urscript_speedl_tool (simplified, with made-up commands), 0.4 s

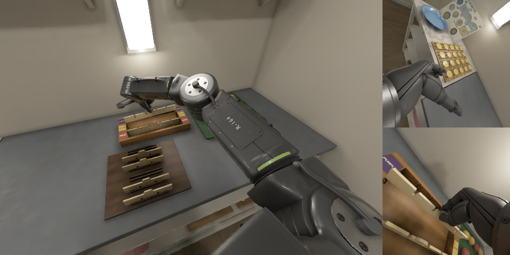R -204 411 586, 28 95 12, -30 -3 95, 1, tips 13 31 104, 20 43 106, 6 45 105, -9 36 47, -18 35 43. L -707 303 -100, 19 25 95, 87 -50 -4, 81, tips 13 10 103, 18 -89 104, 3 -90 105, -11 -90 102, -24 -88 86. Base. Head -33 42. Camera 1359, 0 67 74, 100 0 0

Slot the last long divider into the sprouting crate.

right: speedl(in_tool([0.004, -0.003, 0.014, -0.02, -0.03, 0.03]), a=5)
right: rq_move(254)
right: set_thumb([0.000, 0.000, 0.000])
right: set_index([0.000, 0.000, 0.000])
right: set_middle([0.000, 0.000, 0.000])
right: set_ring([0.000, 0.000, 0.000])
right: set_little([0.000, 0.000, 0.000])
left: speedl(in_tool([0.000, 0.000, 0.000, 0.00, 0.00, 0.00]), a=5)
left: rq_move(0)
left: set_thumb([0.000, 0.000, 0.000])
left: set_index([0.000, 0.000, 0.000])
left: set_middle([0.000, 0.000, 0.000])
left: set_ring([0.000, 0.000, 0.000])
left: set_little([0.000, 0.000, 0.000])
set_base([0.000, 0.000, 0.000])
set_head([0.00, 0.00])
